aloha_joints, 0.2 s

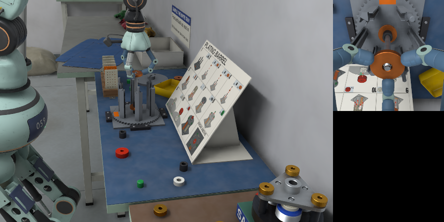R joints -8 9 119 -1 43 -68, 383 58 154, 1 0 -100, 21 98 1, 39, tips 0 -29 132, 23 12 131, -23 13 132. Torso joints 260. Base. Camera 585 -1061 556, -8 90 -43, 99 10 3
[-0.146, 0.158, 2.075, -0.026, 0.754, -1.192, 0.27, 0.000, -0.029, 0.132, 0.023, 0.012, 0.131, -0.023, 0.013, 0.132, 0.260, 0.000, 0.000, 0.000]

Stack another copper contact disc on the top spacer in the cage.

[-0.145, 0.189, 2.090, -0.027, 0.707, -1.191, 0.17, 0.000, -0.024, 0.130, 0.015, 0.008, 0.127, -0.014, 0.009, 0.127, 0.260, 0.000, 0.000, 0.000]
